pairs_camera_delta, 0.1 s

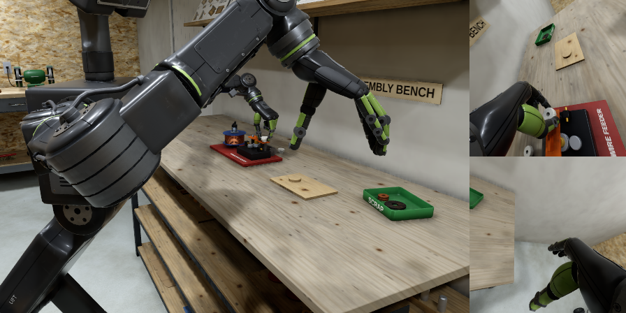R 149 -19 581, 1 96 27, 99 3 -13, 96, tips 15 -12 123, 21 106 124, 4 106 125, -13 107 122, -28 104 102. L 114 -72 1487, 0 96 27, -75 -18 64, 9, tips 22 -30 124, 15 -64 125, 7 -45 63, -10 -43 56, -22 -41 51. Base. Camera 435, -1 -96 -27

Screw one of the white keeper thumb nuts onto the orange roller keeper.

R: position x=+0 y=+0 z=+0 thumb thumb_x=+0 thumb_y=+0 thumb_z=+0 | L: position x=-1 y=+0 z=+0 rotation rx=-0.1 ry=-5.3 rz=-1.6 grip=-9 thumb thumb_x=-7 thumb_y=-35 thumb_z=-17 index index_x=+7 index_y=+34 index_z=-17 middle middle_x=+0 middle_y=-1 middle_z=+0 ring ring_x=+0 ring_y=+0 ring_z=+0 little little_x=+1 little_y=+1 little_z=+1 | base forward=+0 left=+0 turn_left=+0.0
